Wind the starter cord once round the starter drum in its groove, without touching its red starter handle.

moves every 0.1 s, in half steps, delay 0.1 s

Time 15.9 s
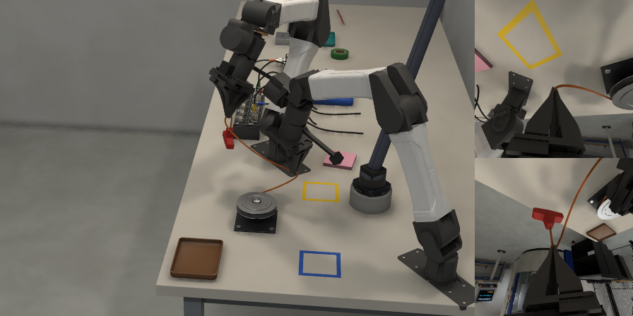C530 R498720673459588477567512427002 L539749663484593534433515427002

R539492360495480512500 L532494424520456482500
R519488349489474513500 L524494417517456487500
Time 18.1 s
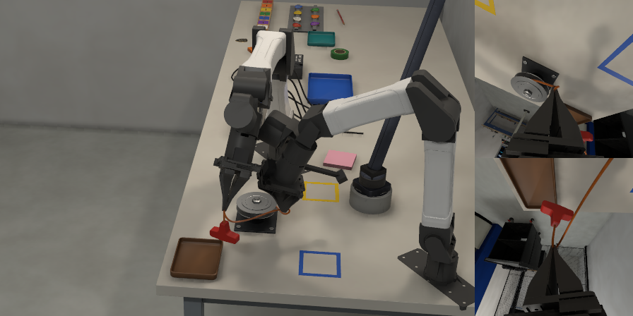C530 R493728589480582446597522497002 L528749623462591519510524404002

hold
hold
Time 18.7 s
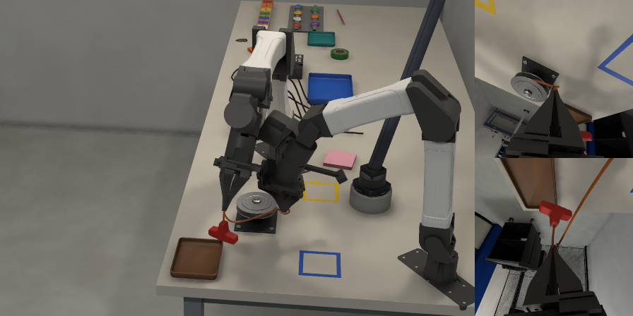C530 R493728589480582446597522497002 L528749623462591519510524404002

hold
hold
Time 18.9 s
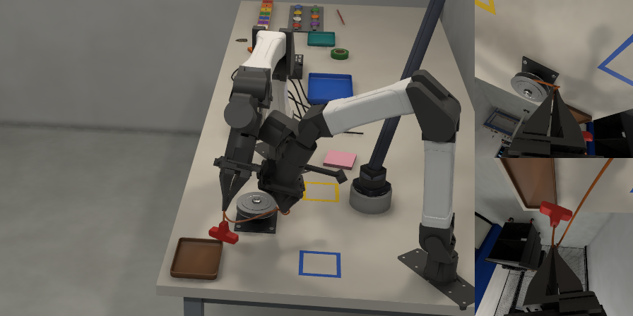C530 R493728589480582446597522497002 L527749623462591519511525404026

hold
R494500483 L492498494
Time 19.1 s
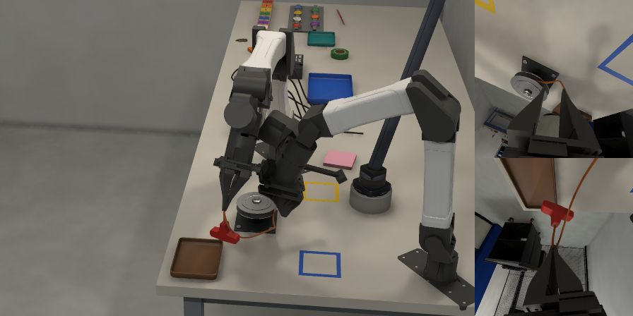C530 R493728589480582446597522497002 L527749622462591519511524404031

R483500475496498501500 L499484494
R467502467494502501500 L504464493
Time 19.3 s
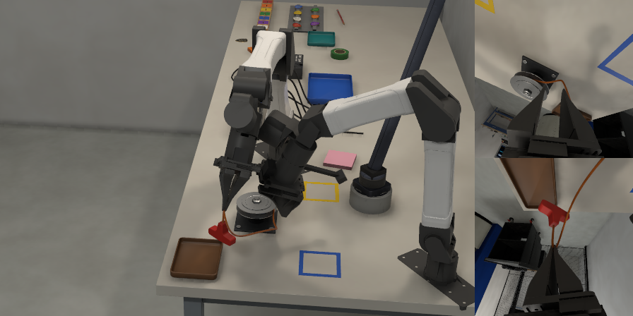C530 R493728589480582446597522497002 L527749622462591518511524404031

R445506454494504501500 L513434486
R421512448494510500500 L523404476
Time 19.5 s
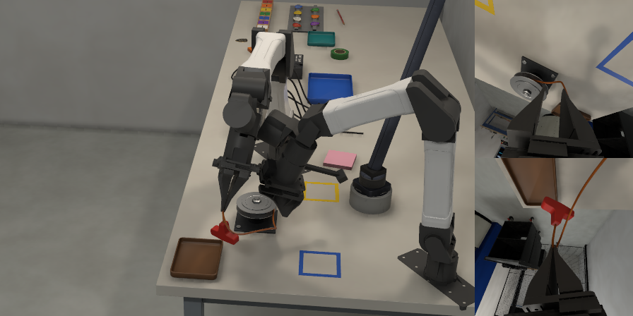C530 R491728586479580444597523496002 L528747622463591518511523403031

R393518453492516500500 L534388456
R375522472493520496500 L544390431
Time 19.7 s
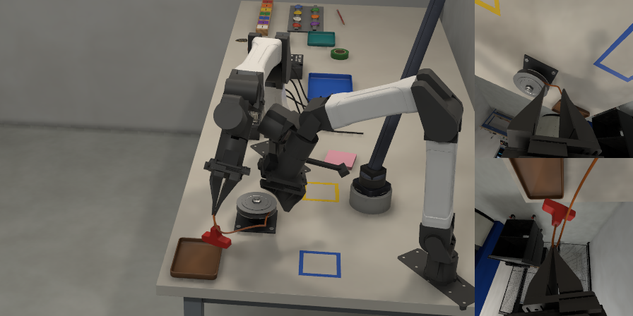C530 R484727581477578442597523492002 L529740621462591518511524404031

R373522520499528490500 L553412408
R380514564504534484500 L560438396
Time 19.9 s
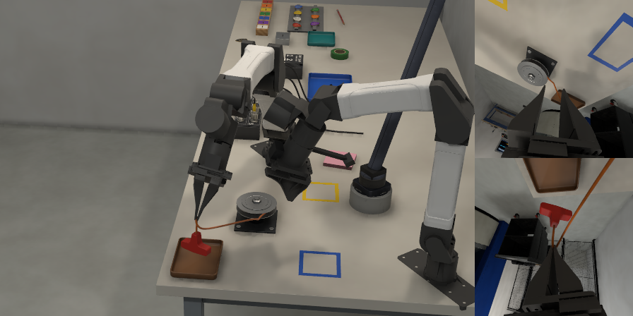C530 R474729580474578443596522485002 L531732615458589518513525404031

R397508605510542481500 L559458407
R412504624513546478500 L551470425
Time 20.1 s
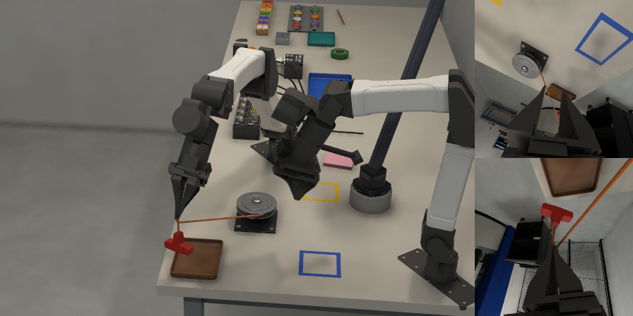C530 R465731587472580448596518477002 L534728606459590516516524404031

R426496637511548477500 L540482455
R441484647509550477500
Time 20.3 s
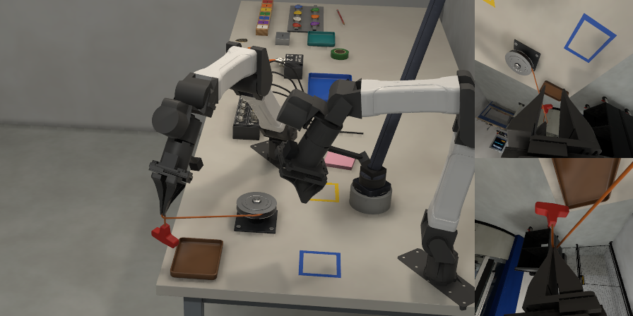C530 R458734595472585455593514467002 L537727601460590515515523404031

R453474656503552479500
R468470659499552482500 L515496500
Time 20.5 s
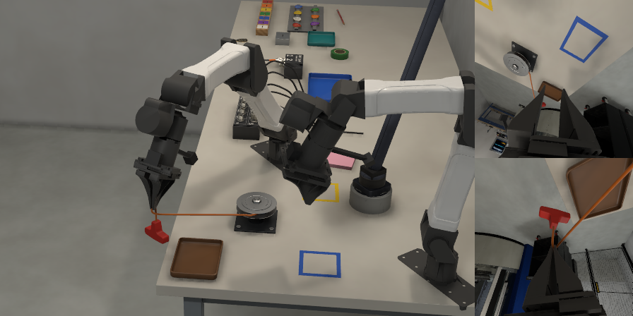C530 R453735607471588462589510456002 L538727601461591516514523404031

R482482657496552484500
R494496652493552487500
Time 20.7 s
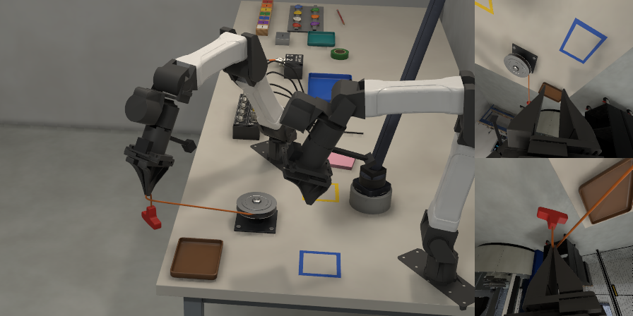C530 R451734620471590467584507445002 L539727601461591516513523404031

R502508646491552490500
R511512640488552493500
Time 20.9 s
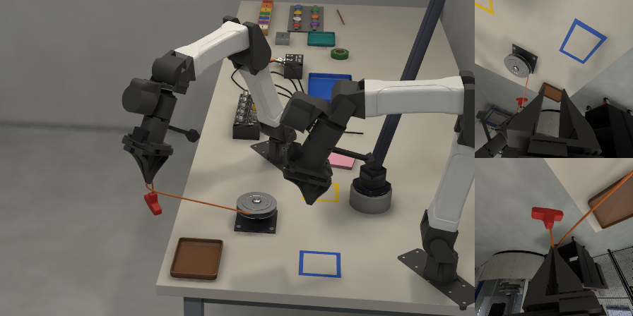C530 R452736633471592472576504435002 L539727601462591517513523404031

R522506635484550496500
R535498629483550498500
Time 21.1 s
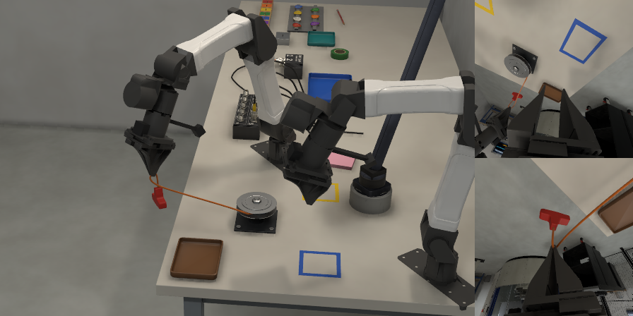C530 R453739645471592475568502426002 L539727601462591517513523404031

R552492623483548498500
R567490615485546498500
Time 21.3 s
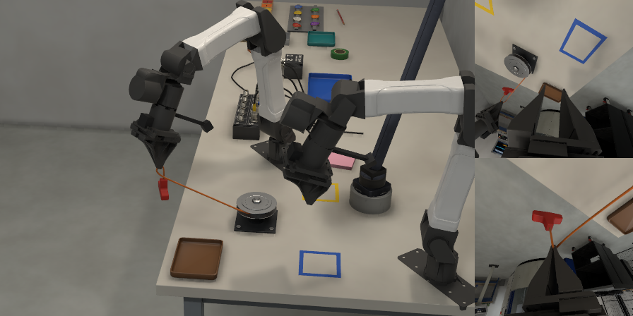C530 R457739656470592477558499419002 L539727601462591517513523404031

R581492607487544497500
R597496603488542495500
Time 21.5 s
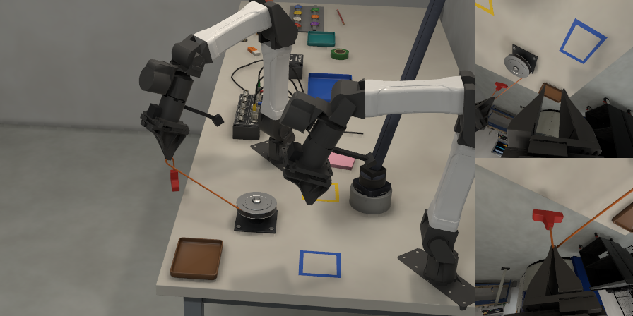C530 R463739665468592478550496413002 L539727601462591517513523404031

R609498596493538489500
R622502591497534482500
